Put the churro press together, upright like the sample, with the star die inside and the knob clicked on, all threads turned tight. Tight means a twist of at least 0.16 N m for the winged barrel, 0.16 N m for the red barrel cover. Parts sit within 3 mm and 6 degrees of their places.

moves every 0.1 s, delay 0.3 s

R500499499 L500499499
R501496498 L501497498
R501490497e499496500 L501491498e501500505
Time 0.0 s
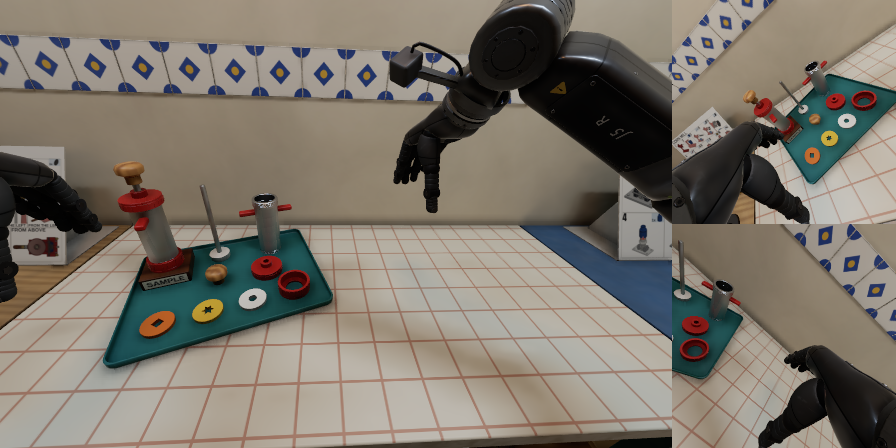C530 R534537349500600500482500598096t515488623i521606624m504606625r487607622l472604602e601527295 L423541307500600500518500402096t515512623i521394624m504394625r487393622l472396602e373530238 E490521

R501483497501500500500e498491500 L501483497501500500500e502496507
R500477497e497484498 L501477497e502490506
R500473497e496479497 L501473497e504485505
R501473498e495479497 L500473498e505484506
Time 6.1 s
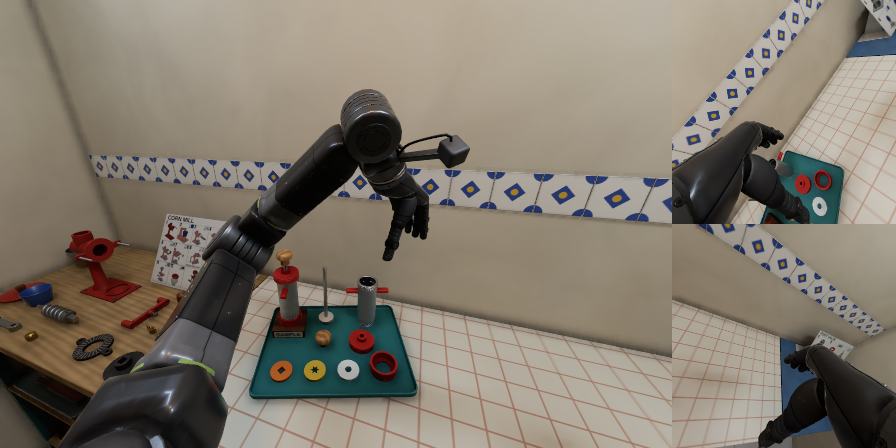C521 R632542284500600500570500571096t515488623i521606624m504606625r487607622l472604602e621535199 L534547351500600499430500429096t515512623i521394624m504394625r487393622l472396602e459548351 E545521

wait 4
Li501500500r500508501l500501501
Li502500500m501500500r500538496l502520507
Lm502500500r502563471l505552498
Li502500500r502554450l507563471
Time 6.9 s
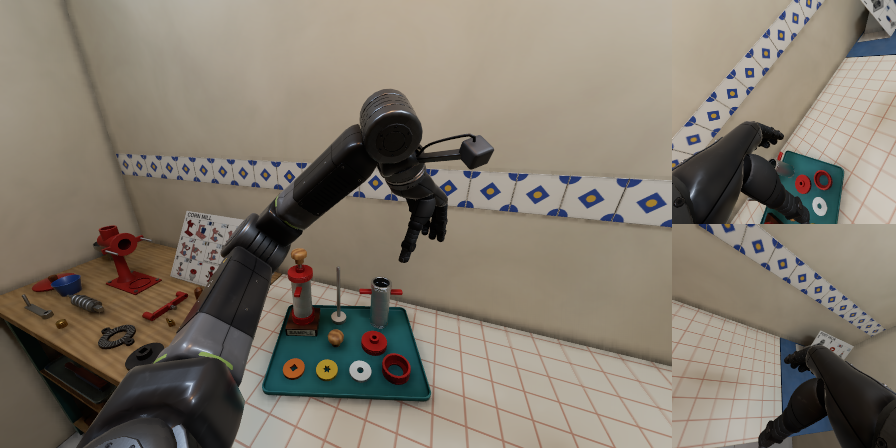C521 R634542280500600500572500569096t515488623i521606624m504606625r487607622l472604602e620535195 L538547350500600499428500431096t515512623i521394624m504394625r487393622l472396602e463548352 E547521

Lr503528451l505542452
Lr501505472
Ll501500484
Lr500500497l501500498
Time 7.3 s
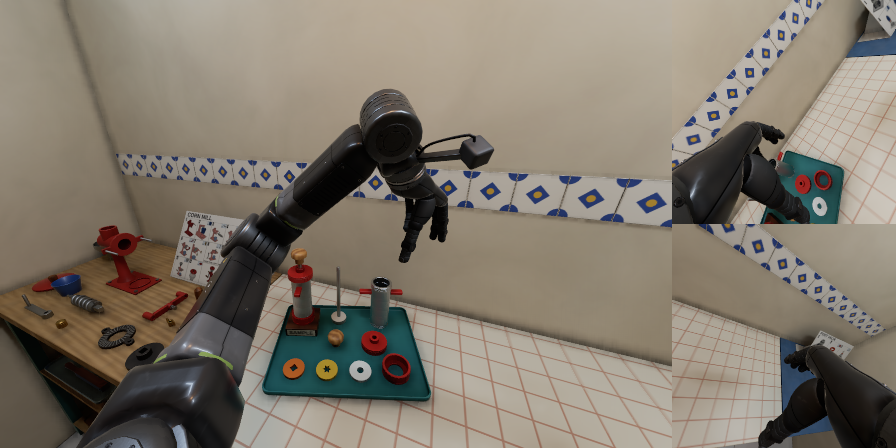C521 R634542280500600500572500569096t515488623i521606624m504606625r487607622l472604602e620535195 L538547350500600499428500431096t515512623i523395624m506394625r489459584l478457590e463548352 E547521

L497504500t500495501i500509501m500506500l500500497
L493513502t500489501i500514501m500511500r500500499e482504500
L486525505t500489501m500512500e471509499
L480535507t500494500i500504500m500505500e461517498
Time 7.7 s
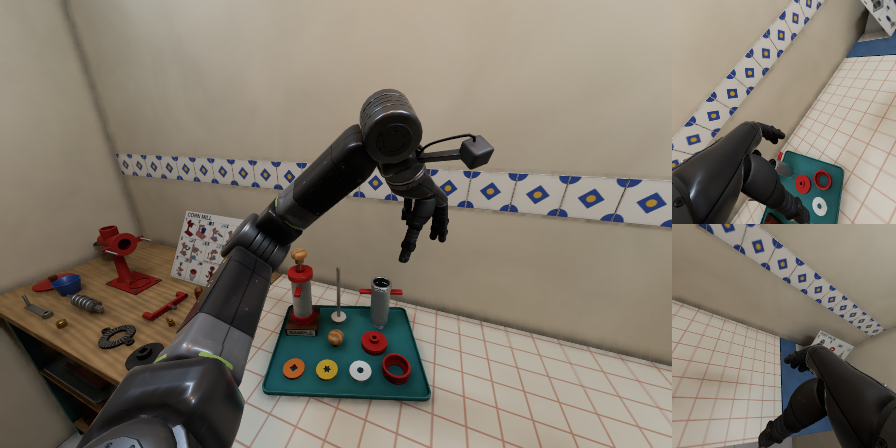C521 R634542280500600500572500569096t515488623i521606624m504606625r487607622l472604602e620535195 L538547350500600499427500431096t515512623i524395624m506394625r490460567l479462563e463548353 E547521

L477543509500501500500t500495500i500501500m500505500e457521496
L476547510t500491501i500505500m500504500r500500499
L475549510500501500500t500497500i500501500m500502500r500499500
L474549509500502500500m500501500
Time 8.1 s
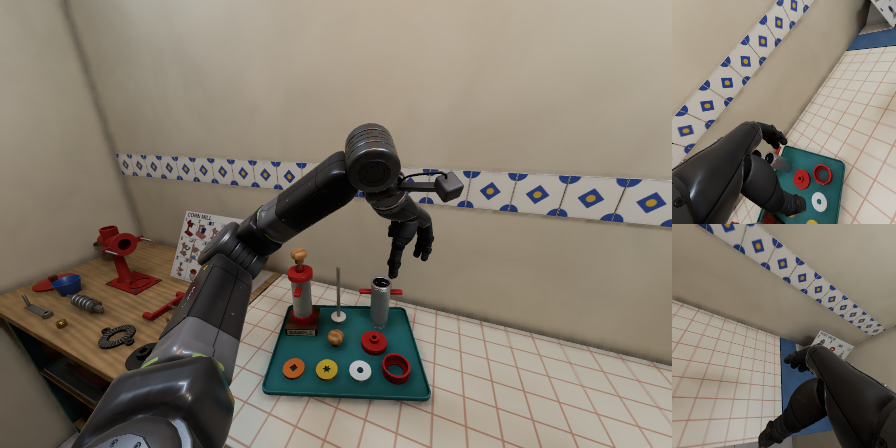C521 R634542279500600500572500569096t515488623i521606624m504606625r487607622l472604602e620535195 L532559352500600500427500431079t515501624i524408625m506405625r490460566l478461559e453552352 E547521

L474550509
L474550509
L475550510501501499500r500501500
L475549510501502499500
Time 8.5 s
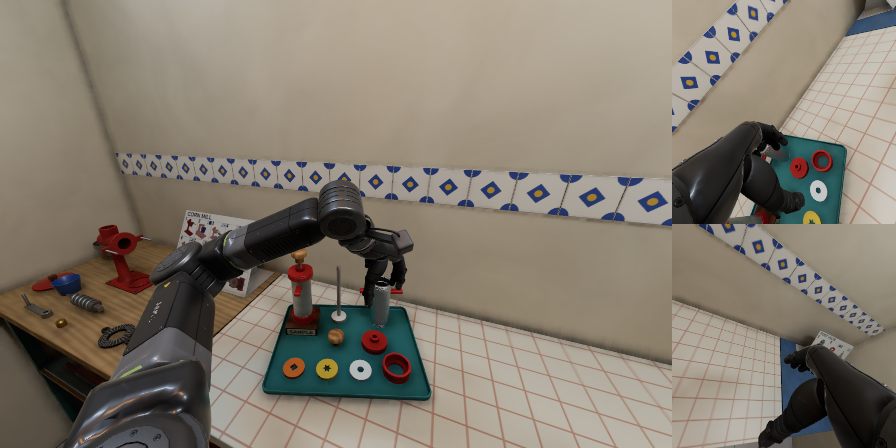C521 R634542280500600500572500569096t515488623i521606624m504606625r487607622l472604602e620535196 L522579357500600500426500433073t515497624i524409626m506408625r490459566l478461559e434560347 E547521

L475549510
L475550510500501500500
L475550510500502500500
L475550510
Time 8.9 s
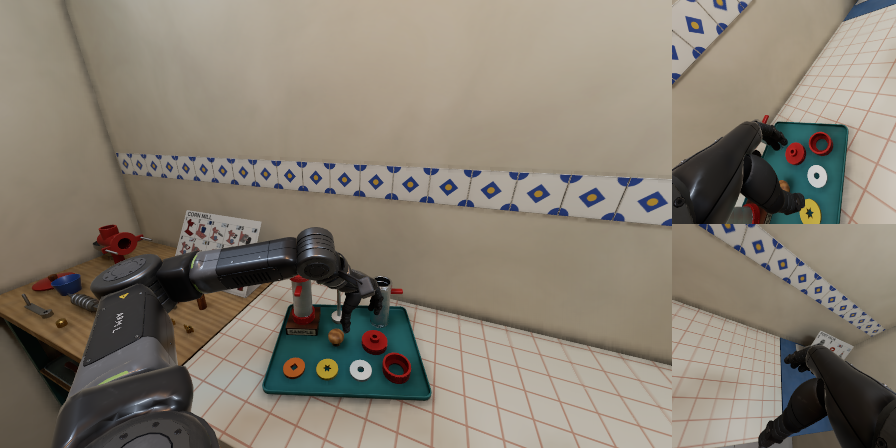C521 R634542280500600500572500569096t515488623i521606624m504606625r487607622l472604602e620535196 L512600361500600501425501434074t515497624i524409626m506409625r490460566l478461559e417561338 E547521

L476548510
L477546509501501500500
L480538508
L486528505500501499500
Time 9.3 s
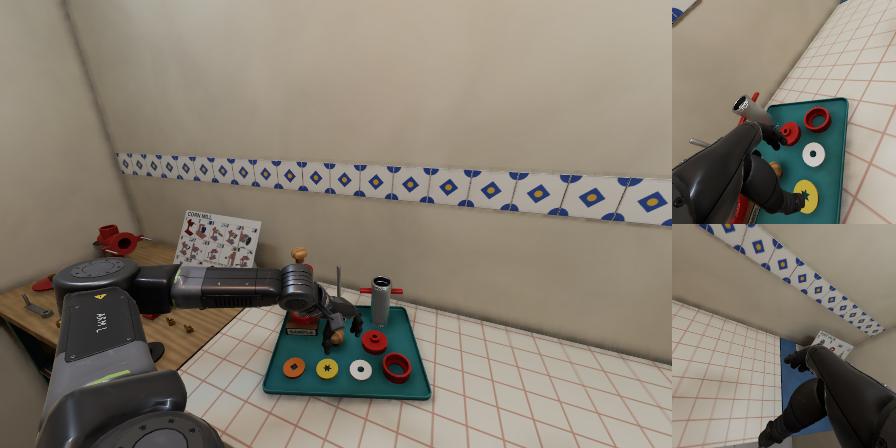C521 R634542280500600500572500569096t515488623i521606624m504606625r487607622l472604602e620535196 L501621366500600500423500436074t515497624i524409626m506409625r490460566l478461559e408558331 E547521

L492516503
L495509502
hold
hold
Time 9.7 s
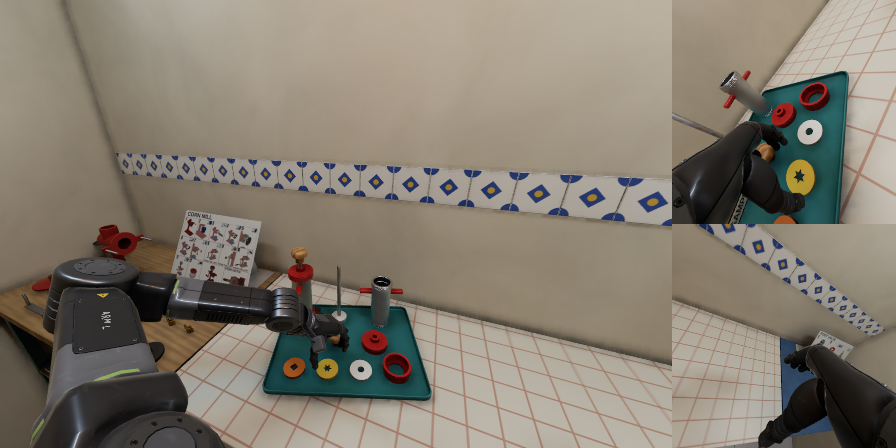C521 R634542280500600500572500569096t515488623i521606624m504606625r487607622l472604602e620535196 L494636369501600500422501437074t515497624i524409626m506409625r490460566l478461559e407556329 E547521

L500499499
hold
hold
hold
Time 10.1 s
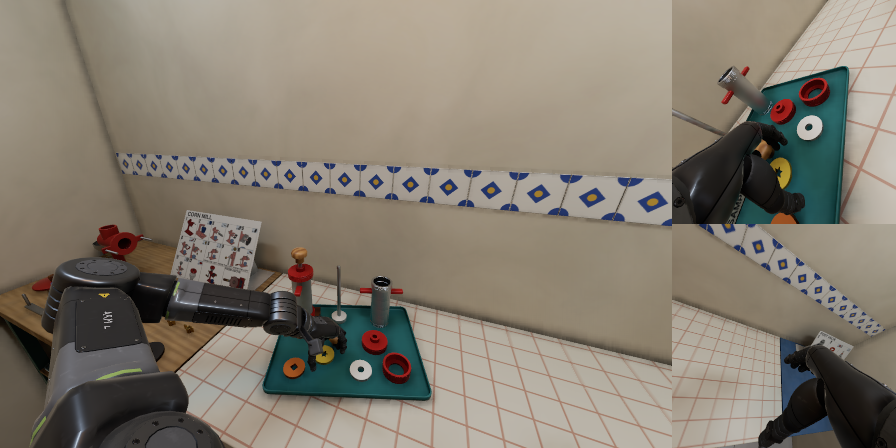C521 R634542280500600500572500569096t515488623i521606624m504606625r487607622l472604602e620535196 L493638369501600500422501437074t515497624i524409626m506409625r490460566l478461559e407557329 E547521

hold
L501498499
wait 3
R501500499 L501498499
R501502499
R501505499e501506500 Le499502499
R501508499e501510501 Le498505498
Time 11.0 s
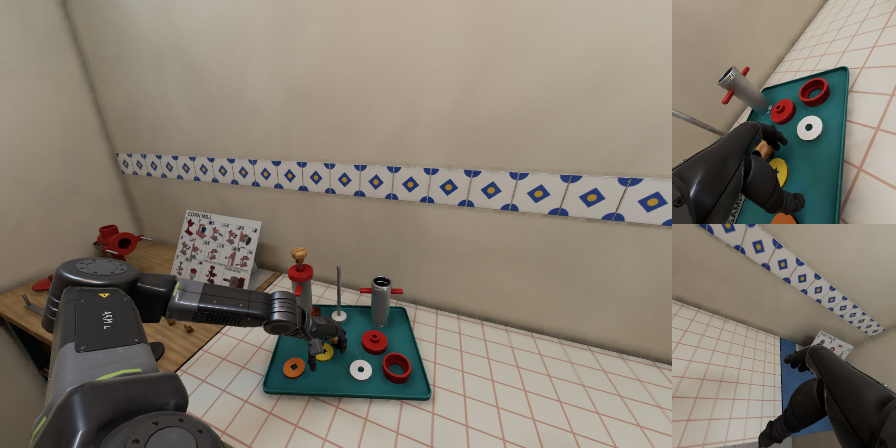C521 R634542280500600500572500569096t515488623i521606624m504606625r487607622l472604602e620535196 L493638369501600500423501437074t515497624i524409626m506409625r490460566l478461559e407557329 E547521

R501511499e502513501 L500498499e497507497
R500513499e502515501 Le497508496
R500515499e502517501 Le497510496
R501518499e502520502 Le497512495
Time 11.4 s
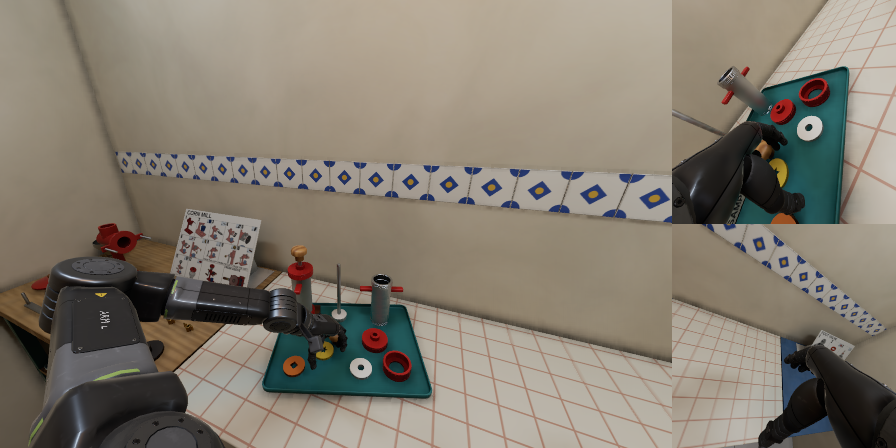C521 R634542279500600500572500569096t515488623i521606624m504606625r487607622l472604602e620535195 L493636369501600500423501437074t515497624i524409626m506409625r490460566l478461559e406555328 E547521

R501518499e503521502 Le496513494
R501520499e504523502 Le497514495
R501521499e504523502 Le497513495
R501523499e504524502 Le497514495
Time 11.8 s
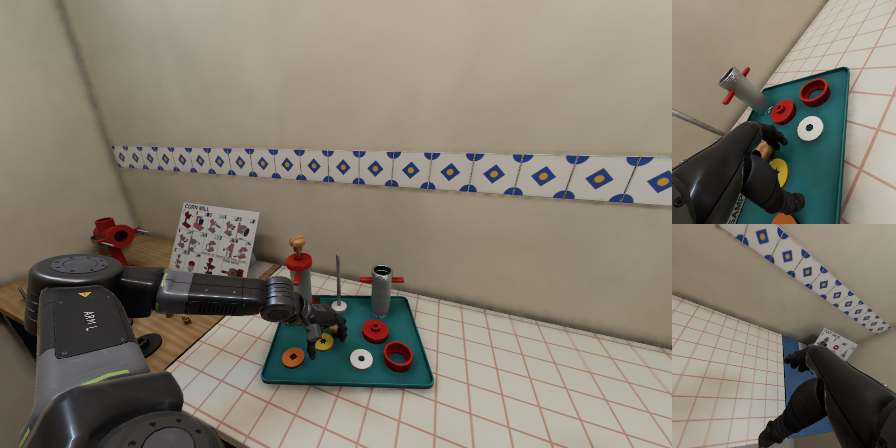C522 R632542278500600500572500569096t515488623i521606624m504606625r487607622l472604602e619534194 L491628368501600500423501437074t515497624i524409626m506409625r490460566l478461559e404552325 E547521

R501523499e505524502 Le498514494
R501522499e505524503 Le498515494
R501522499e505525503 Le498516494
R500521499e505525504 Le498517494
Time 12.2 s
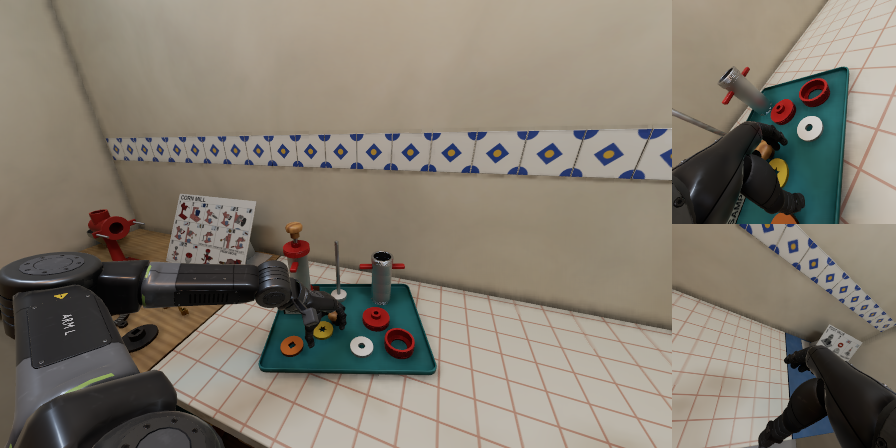C523 R630543276500600500572500569096t515488623i521606624m504606625r487607622l472604602e619536193 L489619365501600501423501437074t515497624i524409626m506409625r490460566l478461559e400549321 E547521

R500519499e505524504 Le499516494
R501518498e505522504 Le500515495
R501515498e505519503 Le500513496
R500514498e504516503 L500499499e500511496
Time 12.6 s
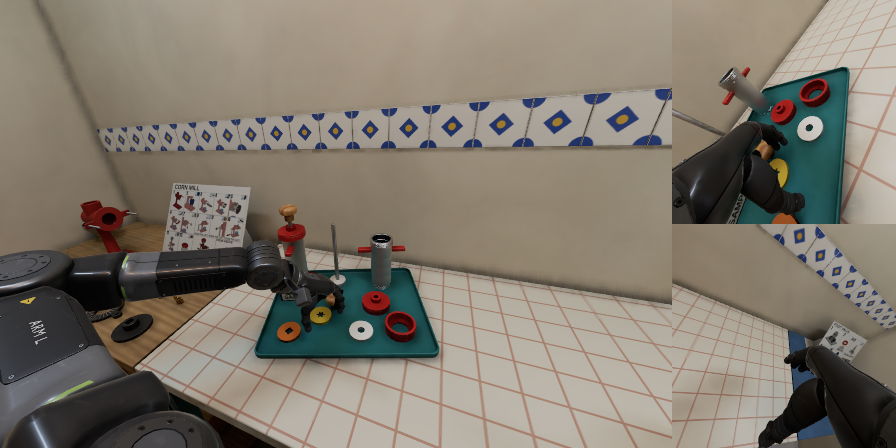C524 R626541273500600500572500569096t515488623i521606624m504606625r487607622l472604602e617535190 L485608362501600501423501436074t515497624i524409626m506409625r490460566l478461559e395544314 E547521

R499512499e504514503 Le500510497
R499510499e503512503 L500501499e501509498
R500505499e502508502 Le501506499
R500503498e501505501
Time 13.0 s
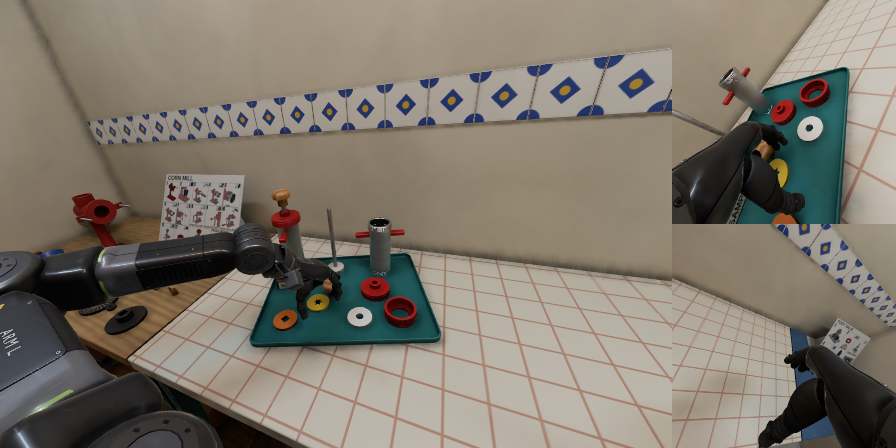C526 R623539269500600500572500569096t515488623i521606624m504606625r487607622l472604602e616535189 L481600358501600501423501436074t515497624i524409626m506409625r490460566l478461559e391542309 E547521

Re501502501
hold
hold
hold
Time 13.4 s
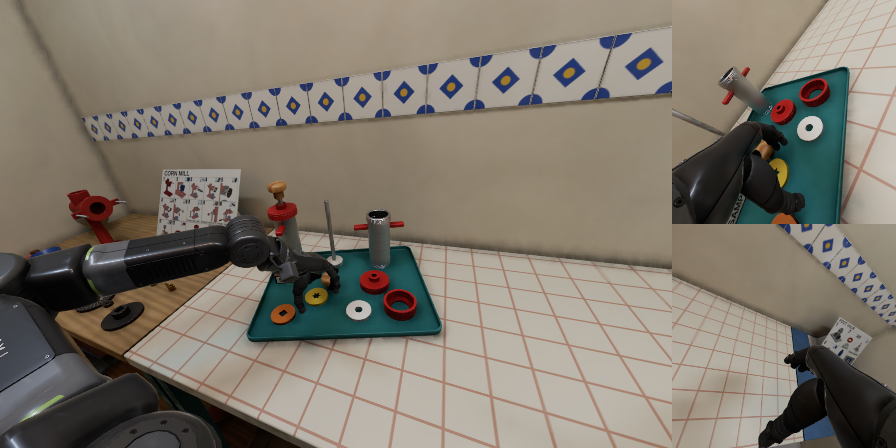C526 R621538268500600500572500569096t515488623i521606624m504606625r487607622l472604602e615535188 L479596357501600501423501436074t515497624i524409626m506409625r490460566l478461559e390541306 E547521

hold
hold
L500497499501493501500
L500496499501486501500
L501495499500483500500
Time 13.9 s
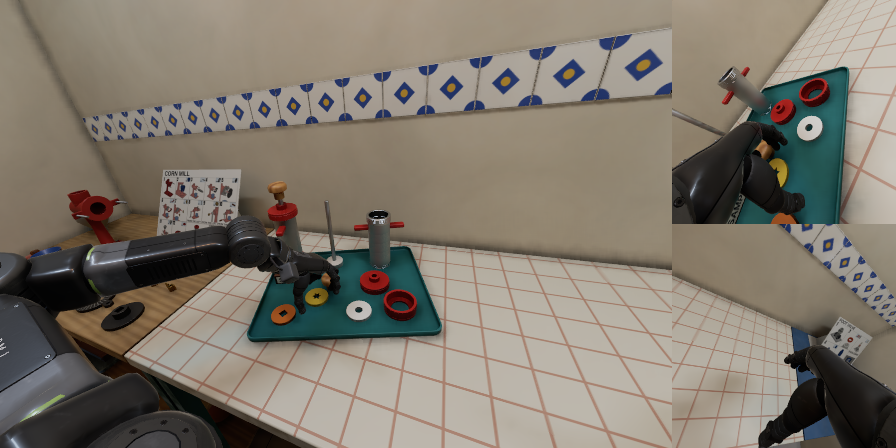C526 R621538268500600500572500569096t515488623i521606624m504606625r487607622l472604602e616536188 L480597357501600500423501436074t515497624i524409626m506409625r490460566l478461559e390541307 E547521

L501494500500482500500
L500493502500481500500
L499493503500481500500
L498494504500481500500
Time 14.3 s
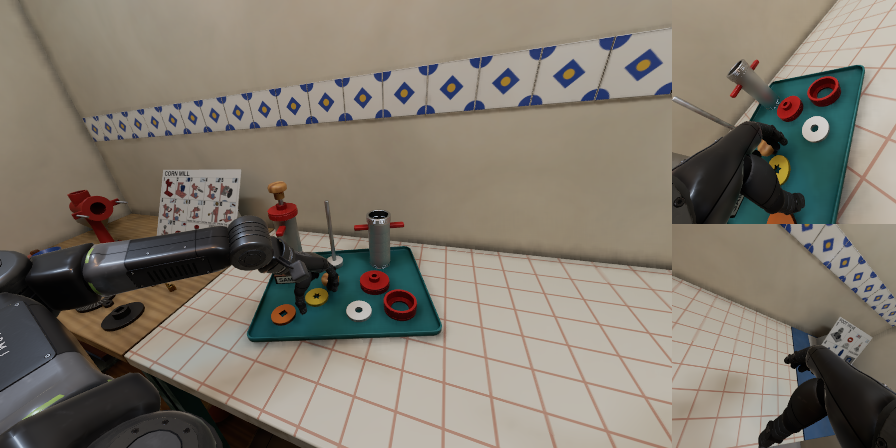C526 R621538268500600500572500569096t515488623i521606624m504606625r487607622l472604602e616536188 L479596357500600501432501427074t515497624i524409626m506409625r490460566l478461559e391541307 E547521

L498496506501482500500
L498498508500481500500
L498499509500481501500
L497501509500481501500
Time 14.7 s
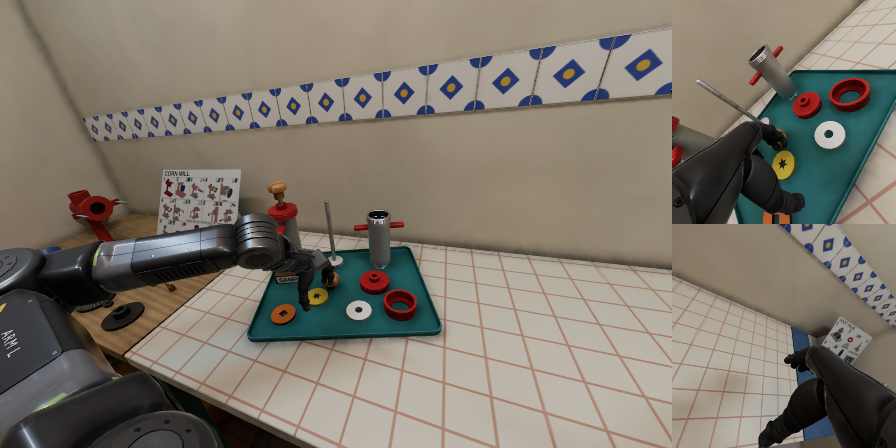C526 R621538268500600500572500569096t515488623i521606624m504606625r487607622l472604602e616536188 L479593358500600501456501410074t515497624i524409626m506409625r490460566l478461559e393542311 E547521

L497503509500481500500
L497503509500480500500
L497502508500480501500
L497502507500480501500
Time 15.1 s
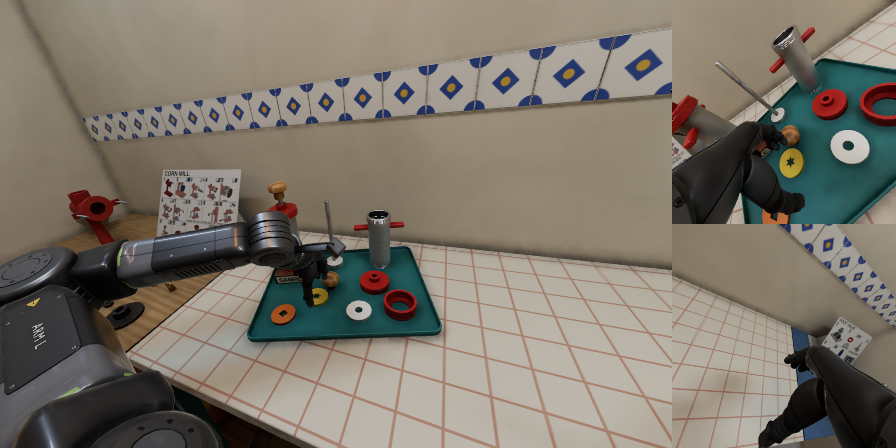C526 R621538268500600500572500569096t515488623i521606624m504606625r487607622l472604602e616536188 L478593362500600501482501402074t515497624i524409626m506409625r490460566l478461559e396546317 E547521

L498503506500481500500
L499503505501481500500
L499502504500480501500
L499501503500480501500
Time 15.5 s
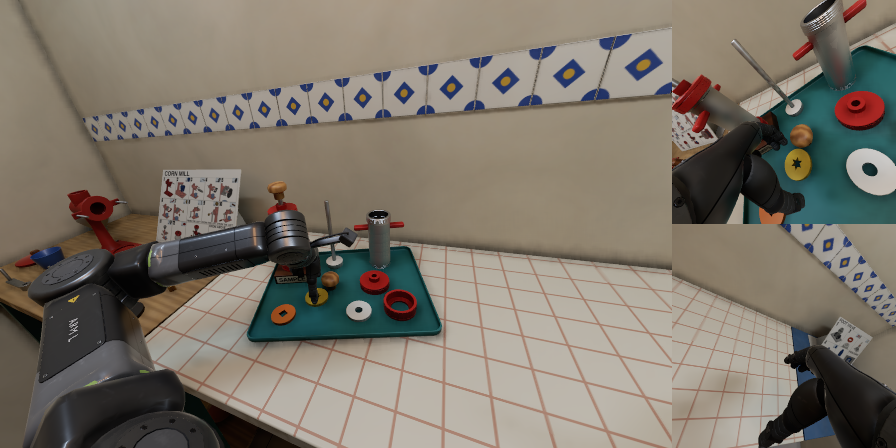C526 R621538268500600500572500569096t515488623i521606624m504606625r487607622l472604602e616536188 L477595366500600501507501400074t515497624i524409626m506409625r490460566l478461559e402553324 E547521

L499500503500481500500
L499500501501485500500
L500500500500490501500e509501507
L500499499500492501500e505492505
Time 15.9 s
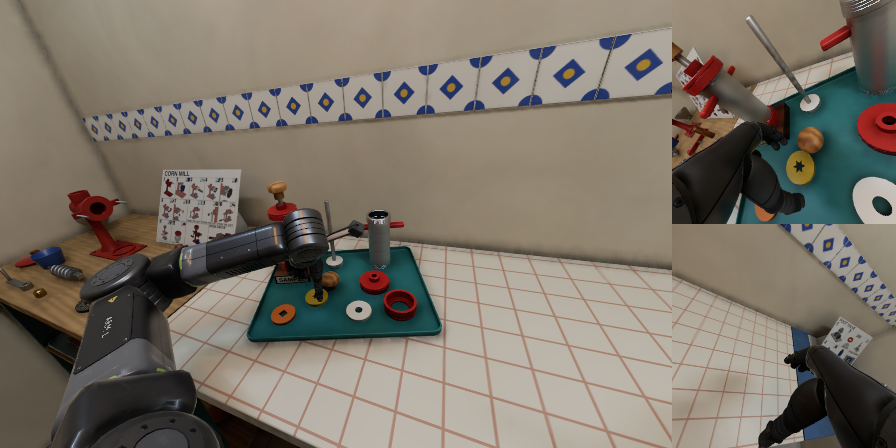C526 R621538268500600500572500569096t515488623i521606624m504606625r487607622l472604602e615536188 L476596368499600500538501408074t515497624i524409626m506409625r490460566l478461559e409560330 E547521

L500498500500492500500e503488504
L500500499500492500500e503486504
L500500500500491500500e504485504
L499499500500491500500e505485504
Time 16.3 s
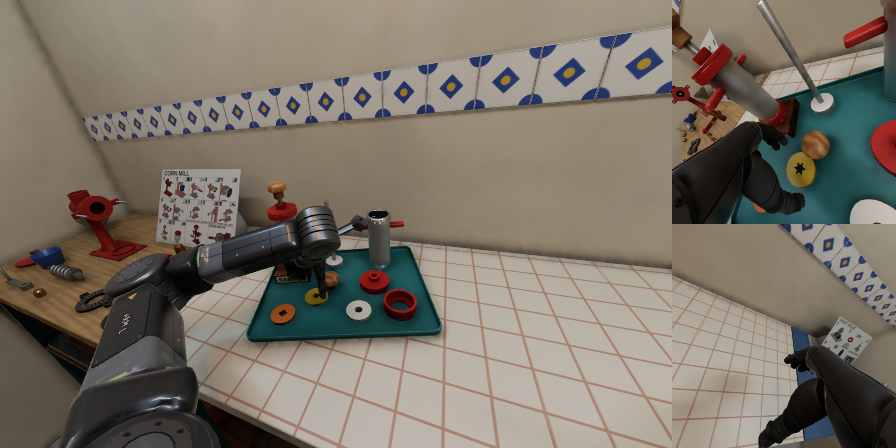C526 R621538268500600500572500569096t515488623i521606624m504606625r487607622l472604602e615536188 L476596369499600500554501416074t515497624i524409626m506409625r490460566l478461559e413561333 E547521

L499499499500490500500e505485504
L499500499500489500500
L500499500500486500500
L500500500500483500500
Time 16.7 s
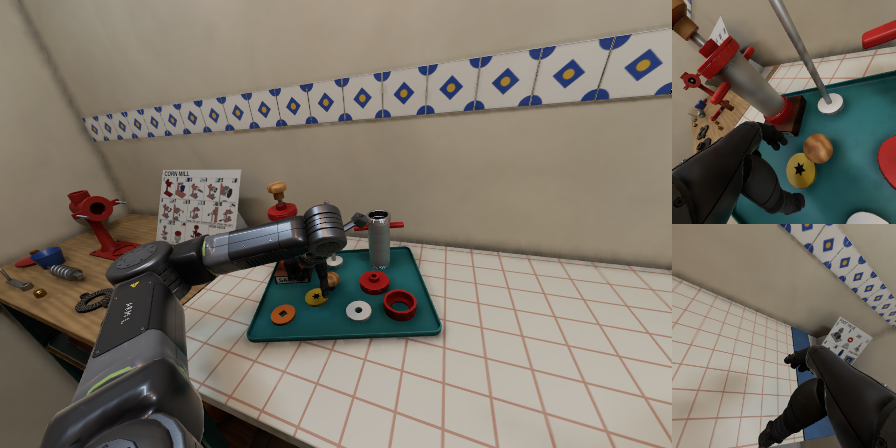C526 R621538268500600500572500570096t515488623i521606624m504606625r487607622l472604602e615536188 L476597369499600500563501422074t515497624i524409626m506409625r490460566l478461559e415556335 E547521

L500498500500481500500
L499499499500481500500e515475503
L499498500500481501500e514477503
L499498500500481501500e514482503
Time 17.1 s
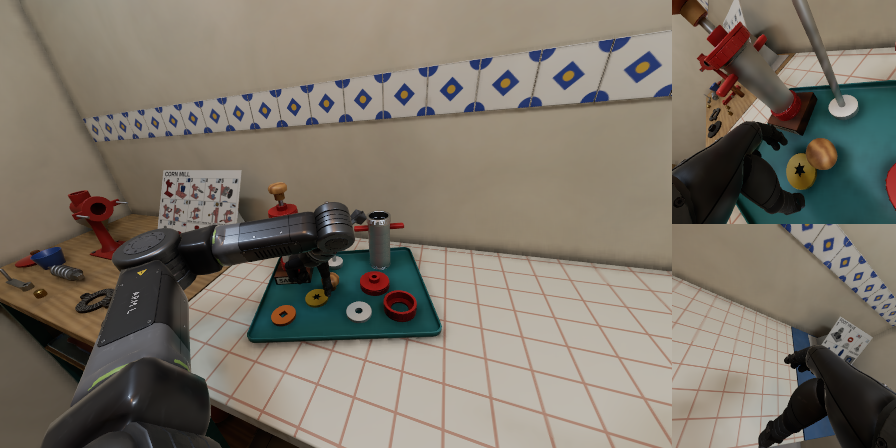C526 R621539268500600500572500569096t515488623i521606624m504606625r487607622l472604602e616536188 L476598370499600500578501437074t515497624i524409626m506409625r490460566l478461559e420550337 E547521

L500499499500481500500e513487503
L500499499500481500500
L500499499500481500500e513491503
L499499499500482500500e512490502
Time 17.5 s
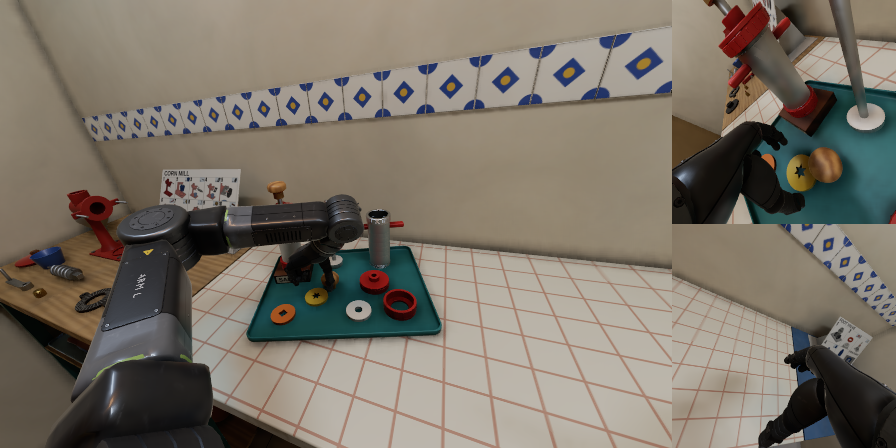C526 R621538268500600500572500569096t515488623i521606624m504606625r487607622l472604602e615536188 L475597370499600500592501461074t515497624i524409626m506409625r490460566l478461559e425541338 E547521

L500499499500482500500
L500499499500484500500e510494502
L500499499500488500500
L500498499500494500500
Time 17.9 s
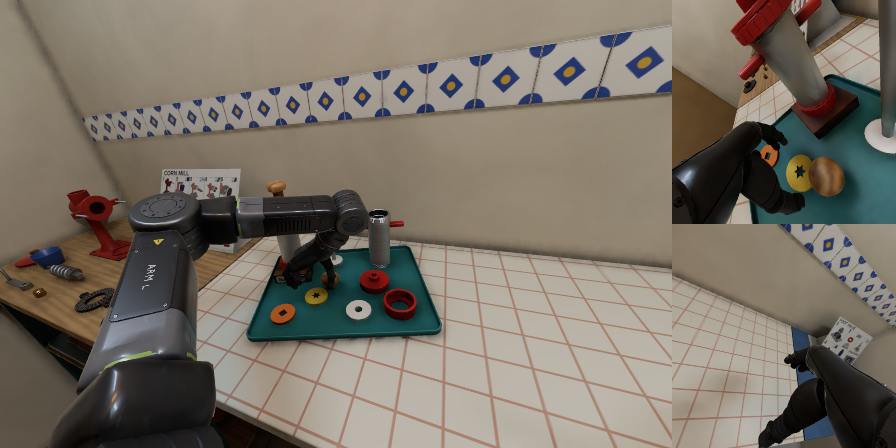C526 R621538268500600500572500569096t515488623i521606624m504606625r487607622l472604602e615536188 L475597370499600500599501487074t515497624i524409626m506409625r490460566l478461559e430537339 E547521

hold
L499499499500499500500
hold
hold
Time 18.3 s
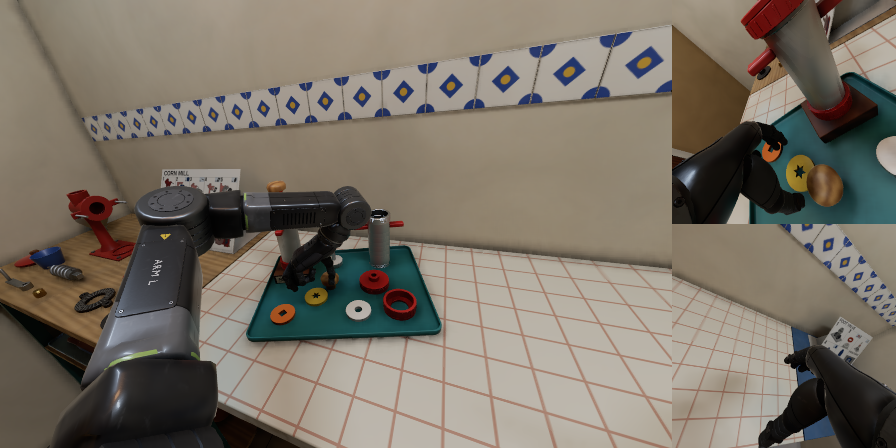C526 R621538268500600500572500569096t515488623i521606624m504606625r487607622l472604602e615536188 L475597370499600499600501505074t515497624i524409626m506409625r490460566l478461559e432535340 E547521

hold
L500500499
L500502499
L501504499
L501504499
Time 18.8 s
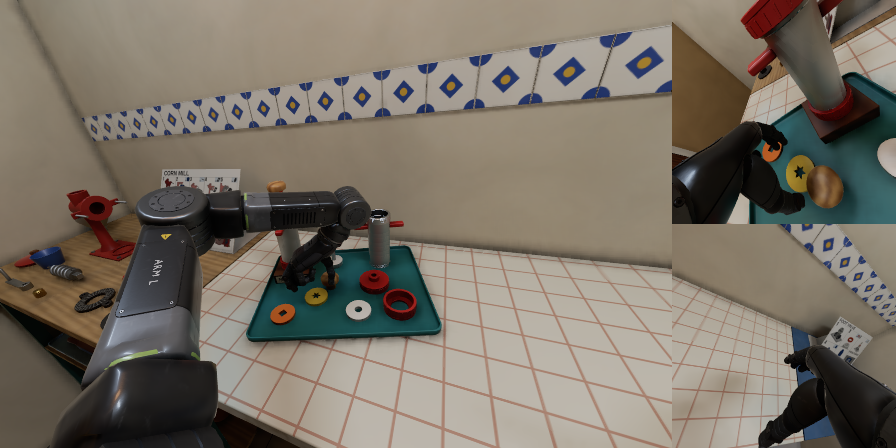C526 R621538268500600500572500569096t515488623i521606624m504606625r487607622l472604602e615536188 L475597370499600499600501506074t515497624i524409626m506409625r490460566l478461559e432535340 E547521

L500504499
L500504499
L500504498501500500500
L500504499
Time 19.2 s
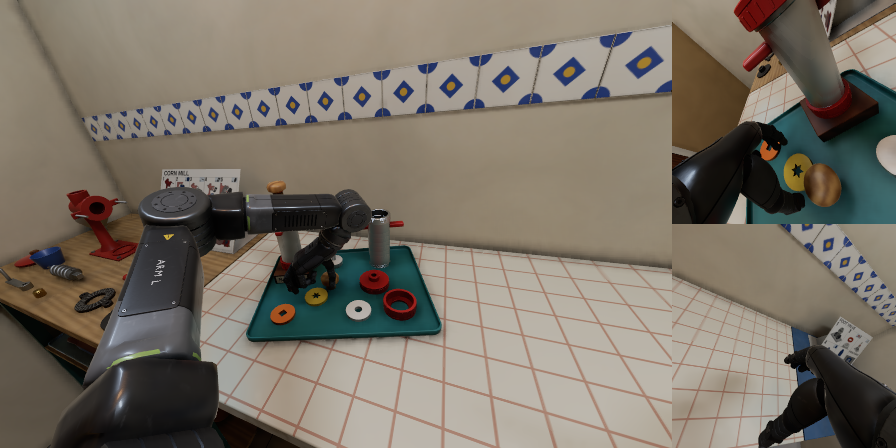C526 R621538268500600500572500569096t515488623i521606624m504606625r487607622l472604602e615536188 L475599370499600499600501506074t515497624i524409626m506409625r490460566l478461559e433536340 E547521

L500504499
L500504499
L500504499
L500505499
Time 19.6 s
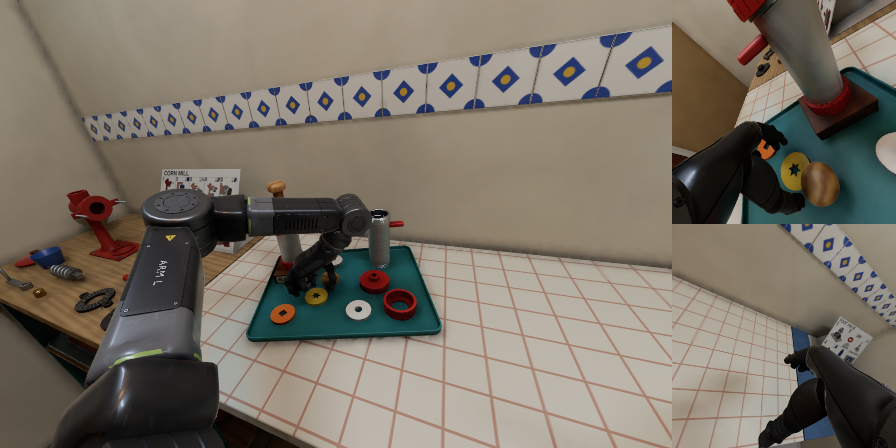C526 R621538268500600500572500569096t515488623i521606624m504606625r487607622l472604602e615536188 L475601370499600500600501506074t515497624i524409626m506409625r490460566l478461559e433537340 E547521

L500505499
L500504499
L500503499
L499504498
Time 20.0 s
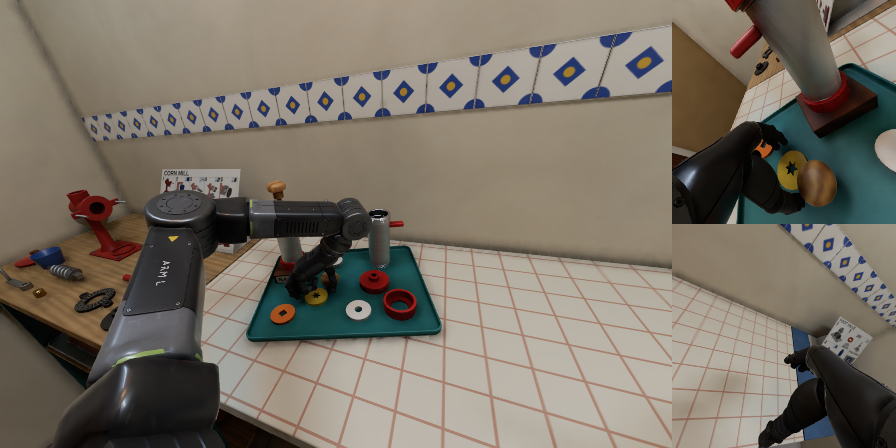C526 R621538268500600500572500569096t515488623i521606624m504606625r487607622l472604602e615536188 L475603370499600500600501506074t515497624i524409626m506409625r490460566l478461559e433537341 E547521

L499504498e501499500
L500504499e502497500
L500503499
L500499499t500501500
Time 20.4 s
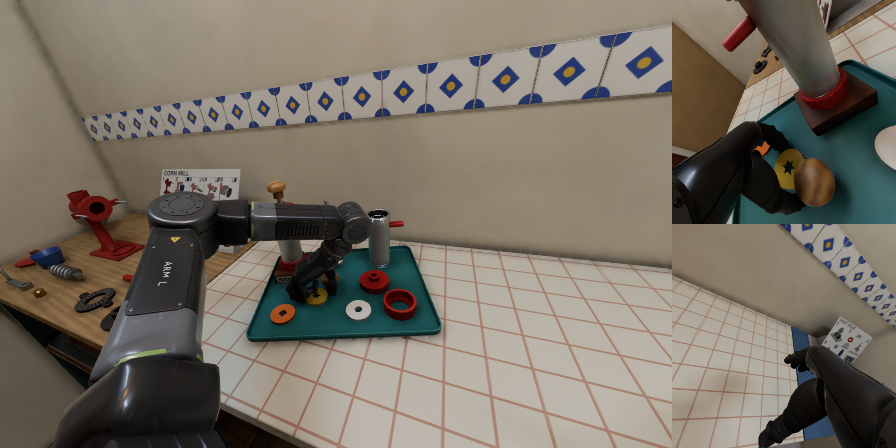C526 R621538268500600500572500569096t515488623i521606624m504606625r487607622l472604602e615536188 L475606370499600500600501506074t515497624i524409626m506409625r490460566l478461559e434538341 E547521

Lm501501500
hold
hold
hold
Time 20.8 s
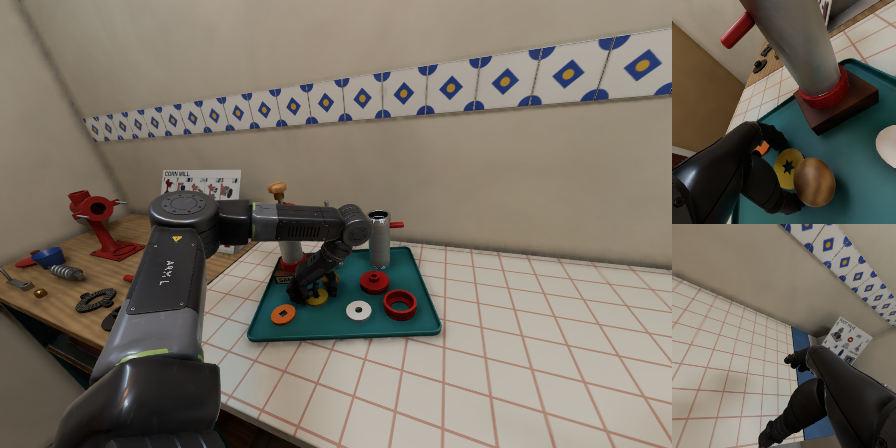C526 R621539268500600500572500569096t515488623i521606624m504606625r487607622l472604602e615536188 L476607370499600500600501506074t515498624i524409626m506408625r490460566l478461559e434538341 E547521

hold
Lt500494500i500505500m500505500
hold
Lm500505500
Lt500494500i500505500m500505500
Lt500494500i500505500m500505500
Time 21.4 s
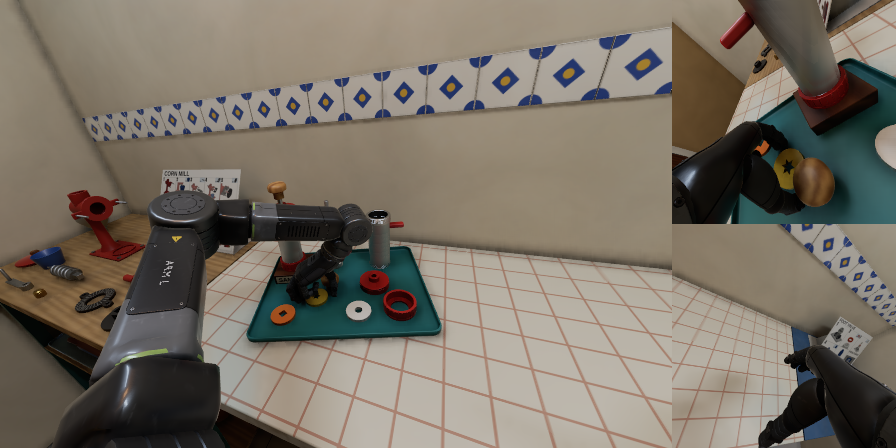C526 R621538268500600500572500569096t515488623i521606624m504606625r487607622l472604602e615536188 L476607370499600500600501506073t515497624i524410626m507410625r490460566l478461559e434538341 E547521

Li500505500m500505500
Lt500495500i500505500m500505500
Lt500495500i500505500m500505500
Lt500499500i500505500m500505500
